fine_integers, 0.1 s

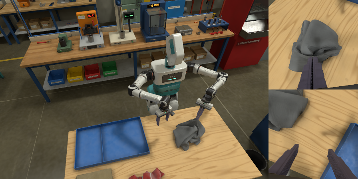R 521 -232 217, 0 0 -100, 26 -97 0, 80. L 541 88 169, 31 -41 -86, -80 -60 0, 2. Base. Camera 1239 -601 1386, -70 14 -70, 24 97 -4
52131,-23249,21723,-31145,-4104,-6,7980,54132,8776,16930,25201,-12543,6982,231,0,0,0

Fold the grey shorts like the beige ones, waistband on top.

51631,-24746,21923,-31160,-4106,20,7980,53796,8121,20294,24832,-12367,7643,458,1,-1,0
